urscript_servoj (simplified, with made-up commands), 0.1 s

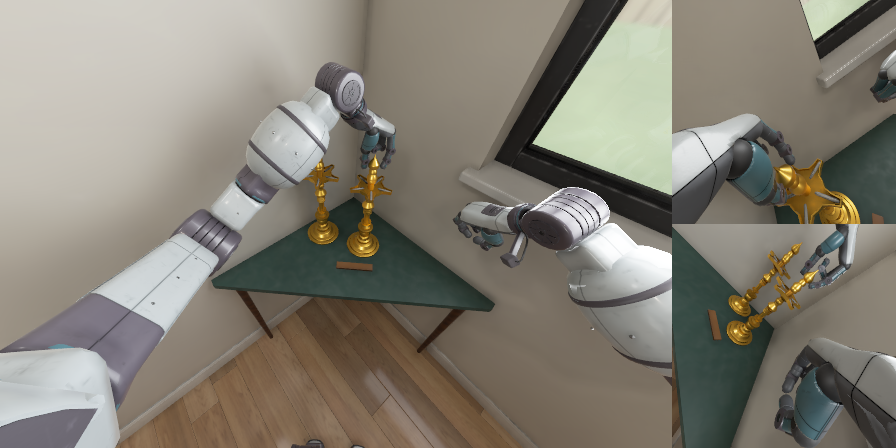R joints 23 55 -13 129 41 -75 -2, 574 -325 297, 20 -28 -94, 82 58 0, 0, tips 24 45 133, 27 71 136, 9 55 93. L joints 67 16 -39 93 50 -87 0, 753 -46 401, 0 0 -100, -67 75 0, 12, tips 5 -35 154, 39 -79 155, 9 -55 87. Torso joints 547. Base. Head 6 48. Camera 136 8 804, 66 7 -74, 10 -100 0
right: servoj([0.3987, 0.9512, -0.2232, 2.2524, 0.7241, -1.3081, -0.0385])
right: rq_move(255)
right: set_thumb([0.024, 0.045, 0.133])
right: set_index([0.027, 0.071, 0.136])
right: set_middle([0.009, 0.055, 0.093])
left: servoj([1.1648, 0.2786, -0.6851, 1.6224, 0.8785, -1.5171, 0.0066])
left: rq_move(230)
left: set_thumb([0.005, -0.035, 0.154])
left: set_index([0.039, -0.079, 0.155])
left: set_middle([0.009, -0.055, 0.087])
set_torso([0.547])
set_base([0.000, 0.000, 0.0000])
set_head([0.0995, 0.8389])

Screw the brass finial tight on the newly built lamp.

right: set_index([0.026, 0.071, 0.136])
right: set_middle([0.008, 0.055, 0.092])
left: rq_move(208)
left: set_thumb([0.024, -0.028, 0.153])
left: set_index([0.022, -0.085, 0.155])
set_head([0.0984, 0.8388])
